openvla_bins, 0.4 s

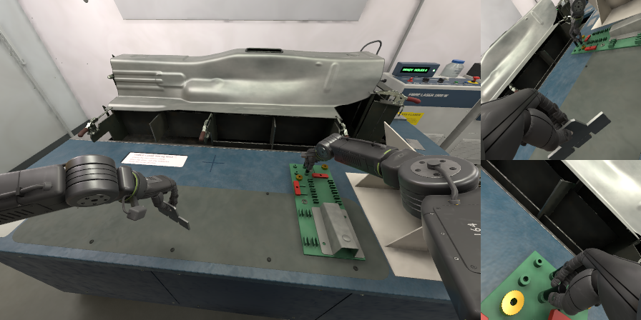R 294 27 781, 0 76 65, 9 -64 76, 8, tips 13 27 104, 19 46 105, 5 50 105, -8 34 49, -18 33 45. L -184 118 474, 1 76 65, -50 56 -66, 0, tips 13 -32 104, 19 -44 106, 5 -45 105, -8 -36 47, -18 -35 43. Base. Head 0 40. Camera 1334, 0 -76 -65

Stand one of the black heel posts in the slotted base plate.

126 92 89 128 125 126 0 127 130 128 128 127 128 128 126 127 127 129 127 128 129 128 128 128 128 128 128 128 0 128 128 128 128 128 128 128 128 128 128 128 128 128 128 128 128 128 128 128 128
